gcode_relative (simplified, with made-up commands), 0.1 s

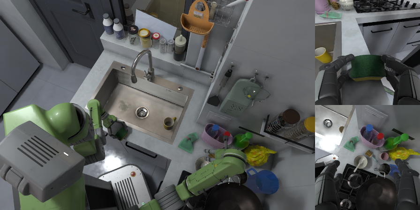R 639 -75 1174, 20 23 -95, 93 -36 11, 126, tips 18 -74 147, 18 74 147, -18 74 147, -18 -74 147. L 199 323 827, 38 -73 -56, -89 -46 0, 63, tips 19 40 147, 18 -39 147, -18 -38 146, -18 40 147. Camera 292 -154 2217, 14 38 -91, 93 -37 -1

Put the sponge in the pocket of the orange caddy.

T1 G91 G1 X0.0 Y-0.1 Z0.0
T2 G91 G1 X14.5 Y-9.8 Z3.1 A-0.1 B-0.2 C-1.0 S62.6
T2 M100 (middle) 0.0 -1.0 1.5
